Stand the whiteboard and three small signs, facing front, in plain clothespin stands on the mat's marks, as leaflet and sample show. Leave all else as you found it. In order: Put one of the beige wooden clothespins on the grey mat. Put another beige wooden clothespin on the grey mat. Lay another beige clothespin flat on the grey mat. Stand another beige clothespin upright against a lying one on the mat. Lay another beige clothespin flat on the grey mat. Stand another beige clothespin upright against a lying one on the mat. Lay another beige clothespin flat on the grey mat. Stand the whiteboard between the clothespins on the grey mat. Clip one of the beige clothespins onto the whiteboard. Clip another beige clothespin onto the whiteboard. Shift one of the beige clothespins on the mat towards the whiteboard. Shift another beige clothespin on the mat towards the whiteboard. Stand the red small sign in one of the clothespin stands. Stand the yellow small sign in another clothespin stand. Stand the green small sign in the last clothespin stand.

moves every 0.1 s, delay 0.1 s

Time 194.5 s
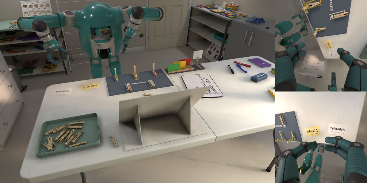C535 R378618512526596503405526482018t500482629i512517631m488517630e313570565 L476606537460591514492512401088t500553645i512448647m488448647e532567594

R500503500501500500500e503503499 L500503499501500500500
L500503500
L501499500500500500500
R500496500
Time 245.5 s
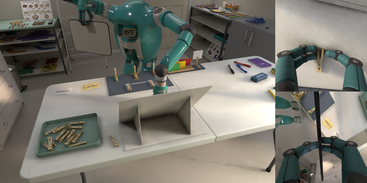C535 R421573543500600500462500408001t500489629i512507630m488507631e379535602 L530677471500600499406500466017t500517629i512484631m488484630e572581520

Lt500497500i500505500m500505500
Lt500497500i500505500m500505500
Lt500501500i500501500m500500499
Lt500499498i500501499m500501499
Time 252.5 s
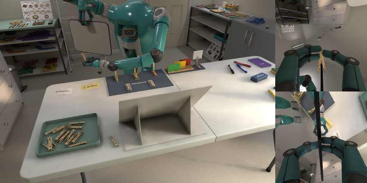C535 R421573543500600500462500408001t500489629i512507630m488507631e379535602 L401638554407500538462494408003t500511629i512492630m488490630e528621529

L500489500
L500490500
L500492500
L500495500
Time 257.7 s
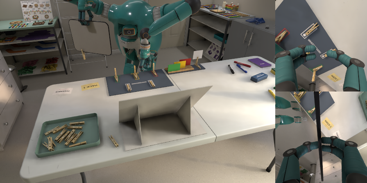C535 R421573543500600500462500408001t500489629i512507630m488507631e379534602 L510641520499600499457499410025t500522629i512480630m488480631e575546526

hold
hold
hold
hold
B500498500
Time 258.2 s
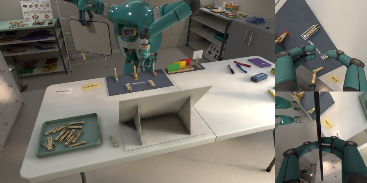C535 R421573543500600500462500408001t500489629i512507630m488507631e379534602 L510641520499600500457499410025t500522629i512480630m488480631e575546526

B499495500
L500500501 B499491500
B499488500
B499485500
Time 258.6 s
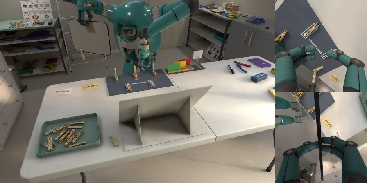C535 R419573544500600500462500408001t500489629i512507630m488507631e377534603 L507641522499600500457499410025t500522629i512480630m488480631e573546527

B498482500
B498479501
B497476501
B497474500
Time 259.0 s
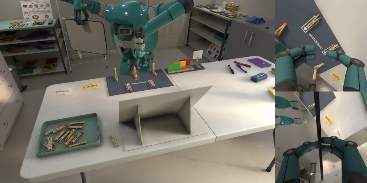C535 R411573549500600500462500407001t500489629i512507630m488507631e369534608 L499641527499600500457499410025t500522629i512480630m488480631e565546533

B497472500
B497469501
B497467501
B496466500
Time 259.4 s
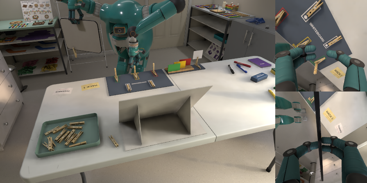C535 R400573556500600500462500407001t500489629i512507630m488507631e357534615 L488641534499600500457499410025t500522629i512480630m488480631e554546540

B496465500
B496463501
B496462501
B496462500
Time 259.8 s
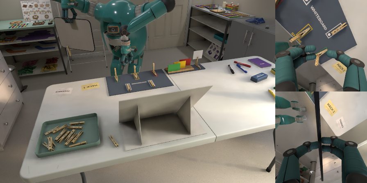C535 R388573564500600500462500407001t500489629i512507630m488507631e347534622 L477641541499600500457499410025t500522629i512480630m488480631e544546547

B496461500
B496460501
B496461501
B496461501
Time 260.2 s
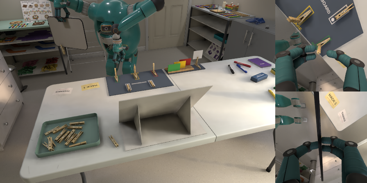C535 R373573573500600500462500407001t500489629i512507630m488507631e333534630 L462641550499600500457499410025t500522629i512480630m488480631e529546556

B496462500
B496463500
B496464500
B496465501
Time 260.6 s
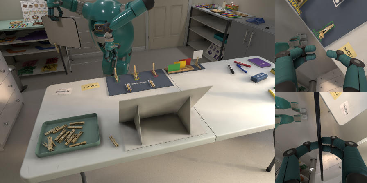C535 R358573582500600500463500407001t500489629i512507630m488507631e315534641 L446641560500600500457499410025t500522629i512480630m488480631e512546567

B497467501
B497470501
B497472500
B497474500
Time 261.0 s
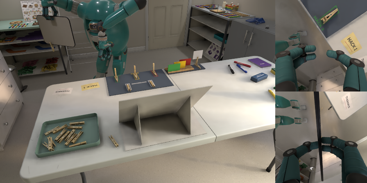C535 R346573589500600500463500407001t500489629i512507630m488507631e304534648 L435641567500600500457499410025t500522629i512480630m488480631e500546574

B498477500
B498480500
B498482500
B498485501
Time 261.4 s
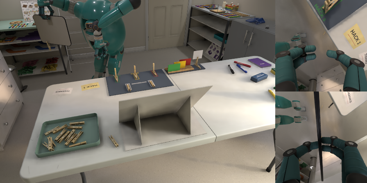C535 R338573594500600500463500407001t500489629i512507630m488507631e296534653 L427641572500600500457499410025t500522629i512480630m488480631e493546579

B499488501
B499491500
B500495500
hold
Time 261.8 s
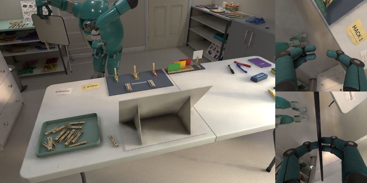C535 R335573596500600500463500407001t500489629i512507630m488507631e292534655 L424641574500600499458499409025t500522629i512480630m488480631e489546581

hold
hold
hold
hold
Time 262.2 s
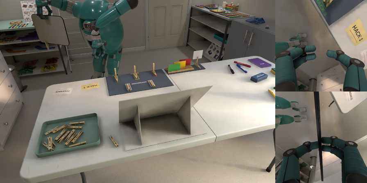C535 R335573596500600500463500407001t500489629i512507630m488507631e293534655 L424641574499600500458499409025t500522629i512480630m488480631e489546581

hold
hold
R500501500 L499505507
R500503500 L497510515500501500500
R500506500 L496516522500506500500
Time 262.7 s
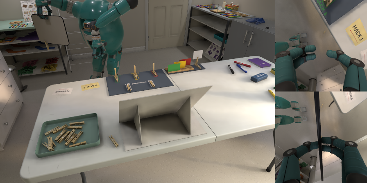C535 R335574596500600500463500407001t500489629i512507630m488507631e292535655 L424643576499600500457499410025t500522629i512480630m488480631e488547580

R500507500 L496520524500513500500
R500507500 L497525523500526500500
R500506500 L497528518500537500500e481512490
R500506500 L498531512500542500500e480514490
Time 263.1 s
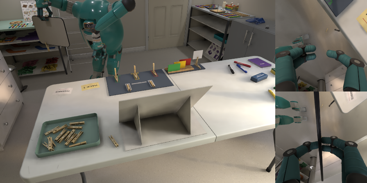C535 R335577596500600500463500407001t500489629i512507630m488507631e292536655 L422652586500600500433499426025t500522629i512480630m488480631e482552576

R500507500 L499533506499543500500e481515490
R500509500 L500535503500542499500e482518490
R500505500 L499533500499542500500e482517492
R500505500 L500534501499543500500
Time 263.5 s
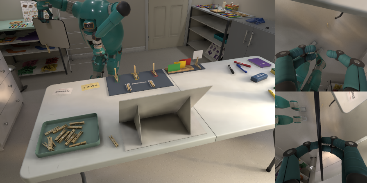C535 R335580596500600500463500407001t500489629i512507630m488507631e291537655 L421666588500600500402500481025t500522629i512480630m488480631e473559572

R500508500 L501535502500542500500e487525494
R500507500 L500534500500543500500e489526495
R500507500 L499533500499542500500e491527496
R500507500 L499534501499542500500e488526497
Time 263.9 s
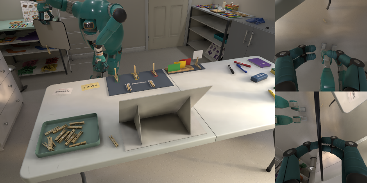C535 R335583596500600500463500407001t500489629i512507630m488507631e290539654 L421682589500600500410500544025t500522629i512480630m488480631e468570569

R500506500 L500534501500543500500e490527499
R500506500 L500534501500543500500e488525499
R500507500 L500535501499543500500e489527500
R500507500 L500534500499543500500e489527501
